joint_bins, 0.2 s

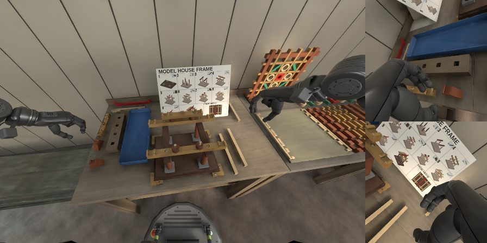R joints 107 78 -89 121 87 -66 21, 426 -289 1023, 0 0 -100, 91 42 0, 38, tips 15 20 125, 24 74 125, 6 73 126, -10 40 66, -21 39 59. L joints 57 89 -59 91 118 -59 -53, 419 472 910, 0 -1 -100, -69 72 -1, 31, tips 15 -24 124, 24 -70 125, 6 -70 125, -10 -40 66, -21 -39 60. Torso joints 262. Base. Head 0 45. Camera 103 2 1349, 66 0 -75, 0 -100 0

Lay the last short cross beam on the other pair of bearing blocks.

128 128 128 128 128 128 128 102 128 128 128 128 128 128 128 128 128 128 128 128 128 128 128 128 128 128 128 128 128 128 82 128 128 128 128 128 128 128 128 128 128 128 128 128 128 128 128 125 164 118 128 128
